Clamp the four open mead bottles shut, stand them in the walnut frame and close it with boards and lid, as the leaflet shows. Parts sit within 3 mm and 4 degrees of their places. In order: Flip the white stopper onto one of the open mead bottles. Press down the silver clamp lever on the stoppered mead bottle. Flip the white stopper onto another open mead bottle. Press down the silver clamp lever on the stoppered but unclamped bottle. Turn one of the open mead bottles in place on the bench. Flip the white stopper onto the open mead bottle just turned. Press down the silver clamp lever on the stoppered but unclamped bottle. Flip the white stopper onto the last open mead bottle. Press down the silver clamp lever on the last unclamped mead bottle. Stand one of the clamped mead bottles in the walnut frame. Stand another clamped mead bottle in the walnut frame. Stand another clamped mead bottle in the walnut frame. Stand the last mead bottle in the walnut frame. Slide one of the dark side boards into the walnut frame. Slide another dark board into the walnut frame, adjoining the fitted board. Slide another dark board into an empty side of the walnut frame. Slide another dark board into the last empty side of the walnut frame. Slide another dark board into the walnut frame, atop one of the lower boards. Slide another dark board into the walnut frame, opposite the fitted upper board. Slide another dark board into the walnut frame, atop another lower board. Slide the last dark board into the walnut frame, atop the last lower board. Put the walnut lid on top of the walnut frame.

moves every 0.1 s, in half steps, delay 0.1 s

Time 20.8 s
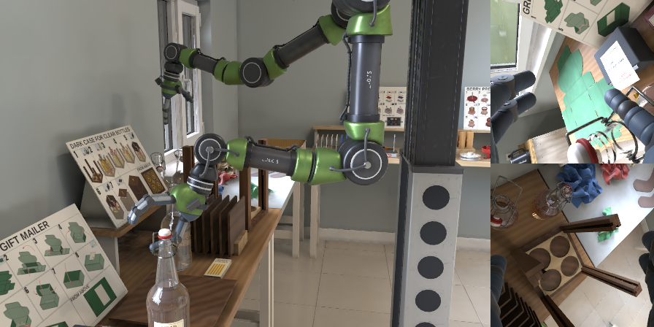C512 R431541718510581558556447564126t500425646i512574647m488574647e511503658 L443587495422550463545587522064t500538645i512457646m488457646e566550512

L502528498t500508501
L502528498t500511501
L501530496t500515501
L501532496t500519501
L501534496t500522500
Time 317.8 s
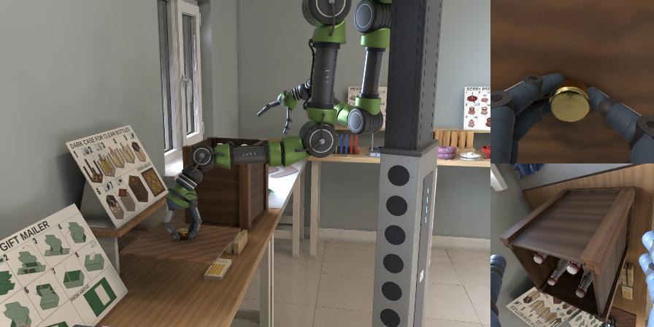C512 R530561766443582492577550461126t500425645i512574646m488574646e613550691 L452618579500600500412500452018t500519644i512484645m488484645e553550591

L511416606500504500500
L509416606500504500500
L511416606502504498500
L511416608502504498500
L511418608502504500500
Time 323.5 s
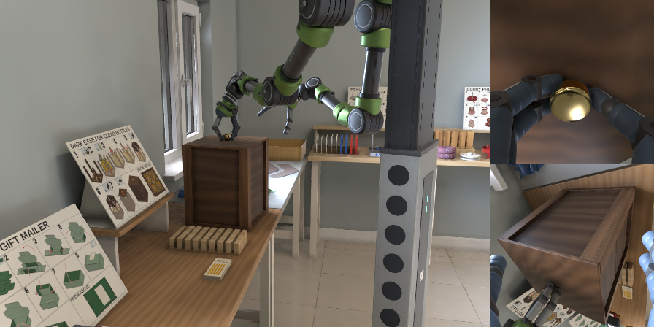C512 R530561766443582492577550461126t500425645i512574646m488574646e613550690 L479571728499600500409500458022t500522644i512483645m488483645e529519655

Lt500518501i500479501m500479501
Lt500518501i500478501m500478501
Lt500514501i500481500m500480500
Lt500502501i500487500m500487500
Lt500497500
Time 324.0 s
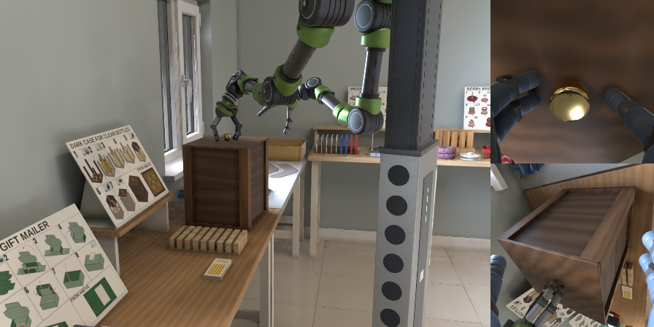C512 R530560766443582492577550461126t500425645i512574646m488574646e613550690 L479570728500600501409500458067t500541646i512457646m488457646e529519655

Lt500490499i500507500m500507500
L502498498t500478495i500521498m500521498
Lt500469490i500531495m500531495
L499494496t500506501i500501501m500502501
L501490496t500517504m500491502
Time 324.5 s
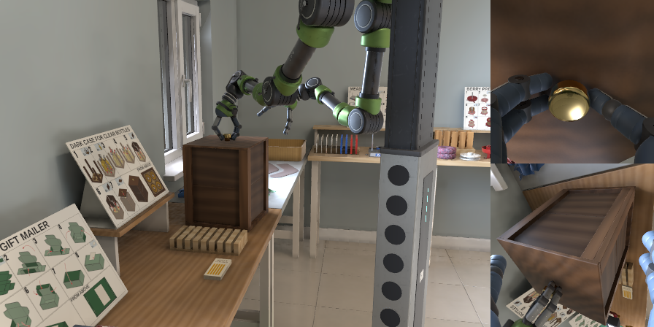C512 R529561766443582492577550461126t500425645i512574646m488574646e613550690 L479571728500600500409500458027t500519641i512476644m488476645e529519655

L501482496t500522505i500486503m500486503
L503480495t500508501i500494500m500494500
L502472498t500501500m500498500
L500466498i500501500
L500462498
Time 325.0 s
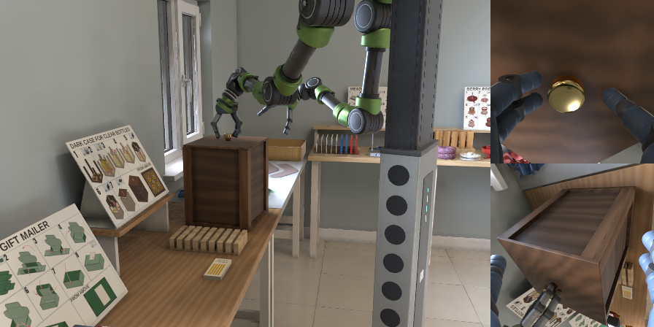C512 R530560766443582492577550461126t500425645i512574646m488574646e613550690 L479567728500600500409500458058t500538646i512463646m488464647e529519655

L499466496
L501472496
L501482496
L501488496
hold
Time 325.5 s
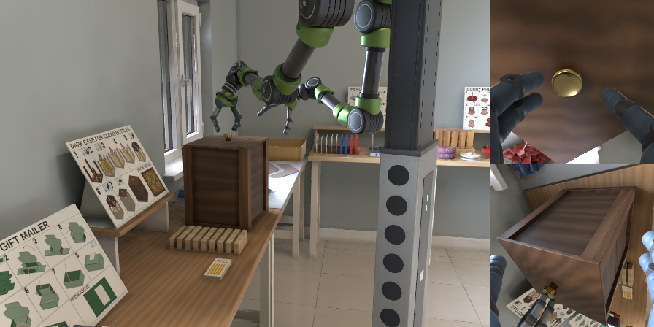C512 R530560766443582492577550461126t500425645i512574646m488574646e613550690 L479560728500600501409500458057t500538646i512464647m488464647e529518656

hold
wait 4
L501500494
hold
hold
hold
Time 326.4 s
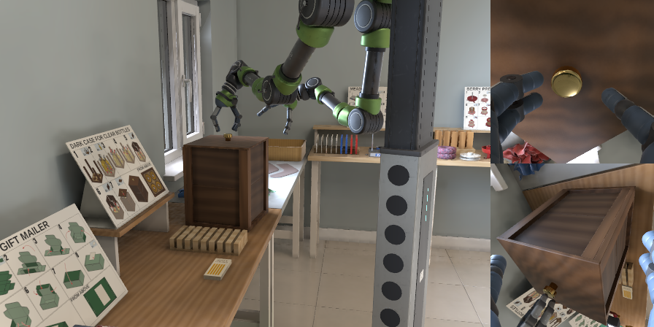C512 R530561766443582492577550461126t500425645i512574646m488574646e613550690 L479561727500600500409500458057t500538646i512464647m488464647e529519656

L504510499t500496500i500505500m500504500
L507522503t500495500m500505500
L509532503t500495500i500505500m500505500
L506534501t500495500i500506500m500505500
L504532497t500495500i500506500m500505500
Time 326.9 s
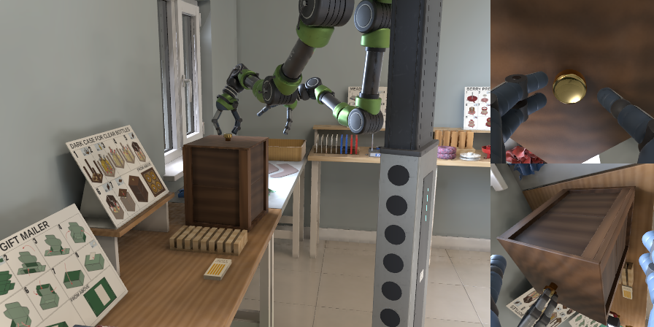C512 R530561766443582492577550461126t500425645i512574646m488574646e613550690 L480565728500600500409500458046t500532646i512470647m488469647e529519656

L502530498t500495500i500506500m500505500
L502520498t500495500i500506500m500505500
Lt500495500i500506500m500505500
Lt500495500i500506500m500505500
Lt500495500i500506500m500505500
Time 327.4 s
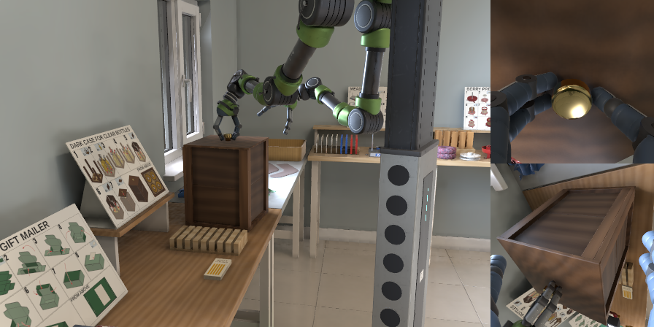C512 R530561766443582492577550461126t500425645i512574646m488574646e613550690 L480570728500600500409500458030t500525646i512479647m488476647e530519656

L499496496t500499500i500506500m500505500
Li500501500m500505500
Lm500505500
Lt500492498i500507498m500504499
Lt500480493i500517494m500512495
Lt500476490i500521492m500516493
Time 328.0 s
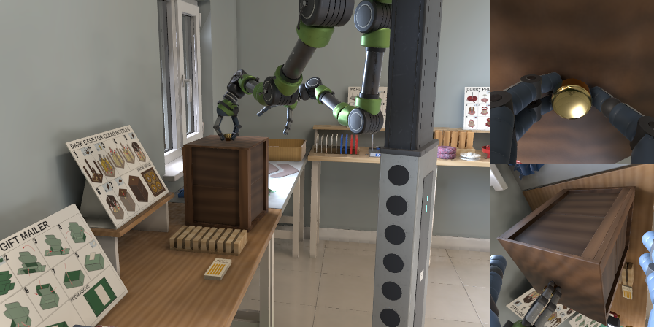C512 R530561766443582492577550461126t500425645i512574646m488574646e613550690 L480570728500600500409500458023t500522645i512482647m488481647e530519655

L501490496
L502482498t500477490i500521491m500518493
L502478498t500475488i500523490m500520492
L502476498t500473486i500525488m500521490
Lm500521491
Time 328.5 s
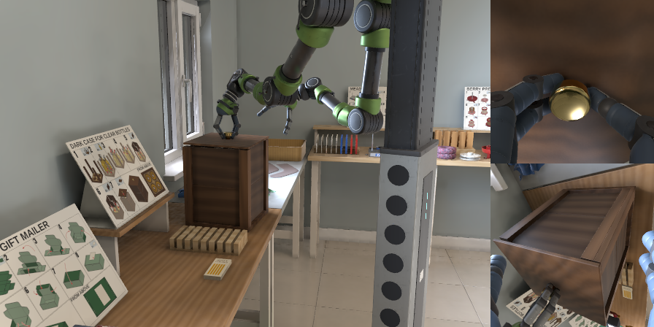C512 R529561766443582492577550461126t500425645i512574646m488574646e613550690 L480568728500600500409500458019t500519644i512484646m488484646e530519655

L501484496
Li500524489m500520491
hold
hold
L497500494500498498500
L494504491499498496500
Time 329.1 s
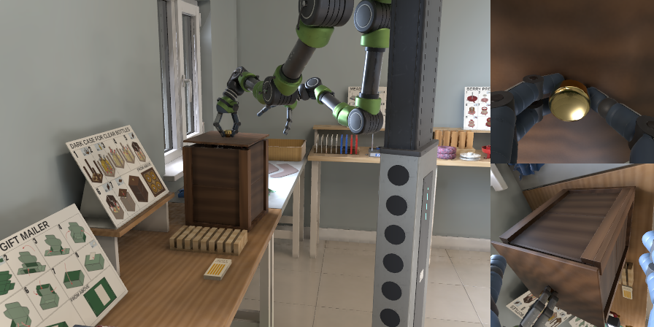C512 R529561766443582492577550461126t500425645i512574646m488574646e613550690 L480567728500600500409500458018t500519644i512484646m488484646e529519656

L494508491
L497510494
L499510496
L501508496
L501504496
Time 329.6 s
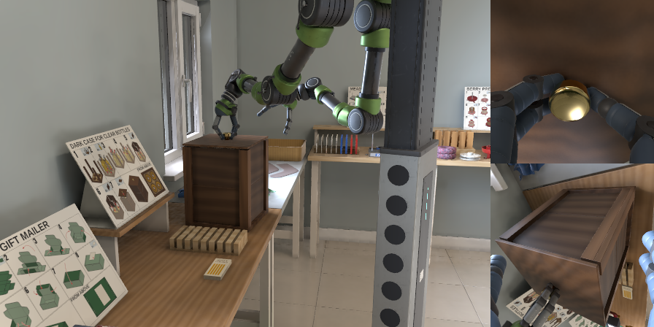C512 R529561766443582492577550461126t500425645i512574646m488574646e613550690 L479570728502600500410501457018t500519644i512484646m488484646e529519656

hold
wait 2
L501500496t500480491i500519493m500516494
Lt500493497i500507498m500506498
L501498496t500501500i500499500m500499500
Lt500502500i500498500m500498500
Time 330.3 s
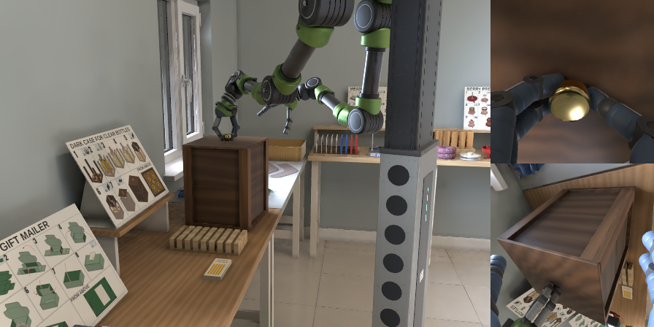C512 R530561766443582492577550461126t500425645i512574646m488574646e613550690 L479571728501600500410501457019t500520644i512484646m488484646e529519656

Lt500502500i500496500m500497500
Lt500503500i500496500m500496500
Lt500514501i500483500m500484500
Lt500521501i500478500m500479500
Lt500521501m500482500
Lt500516500i500493500m500493500
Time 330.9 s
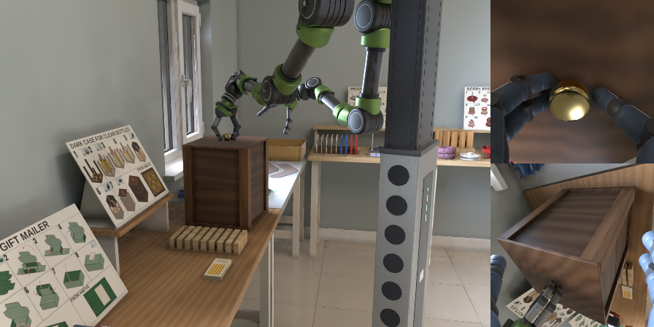C512 R530560766443582492577550461126t500425645i512574646m488574646e613550690 L479570728501600500410501457053t500536645i512466646m488466646e529519656

Lt500510500i500501501m500500501
hold
L500498498t500501500i500502500
L499496496t500496500m500502500
Lt500494500i500504499m500504499
